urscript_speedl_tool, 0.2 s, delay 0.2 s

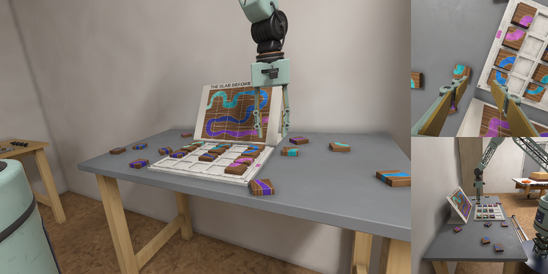R 222 195 741, 1 100 4, -95 0 31, 66. Base. Camera 1102, -3 25 97, 99 11 0

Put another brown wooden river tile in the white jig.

speedl(in_tool([-0.128, -0.178, 0.021, -0.06, -0.13, -0.63]), a=5)
rq_move(160)
set_base([0.000, 0.000, 0.00])
